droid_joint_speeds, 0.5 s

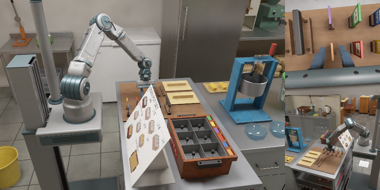R joints -69 51 -40 108 15 46 115, 442 214 69, 0 -41 -91, -100 2 0, 34. Torso joints 604. Base. Camera 228 -1004 859, 13 84 -52, 99 -15 1

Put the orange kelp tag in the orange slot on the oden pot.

[-0.01, -0.04, -0.02, 0.01, -0.02, 0.03, 0.00, 1.00, 0.000, 0.000, 0.000, 0.000]
